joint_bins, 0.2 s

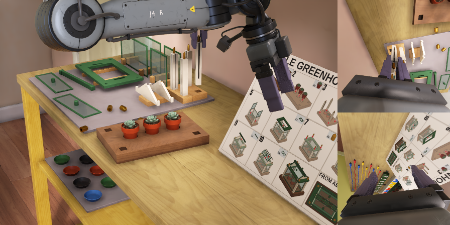R joints -13 20 -15 113 22 -81 34, 405 -304 261, 32 -22 -92, 56 83 0, 94. L joints -10 4 -6 102 13 -90 82, 376 255 202, 3 5 -100, -100 3 -2, 17. Torso joints 727. Base. Camera -17 -1251 688, 18 89 -42, 98 -20 0

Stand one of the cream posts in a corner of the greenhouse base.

128 128 128 128 128 128 128 255 121 135 112 136 114 132 113 0 128 128 128 128
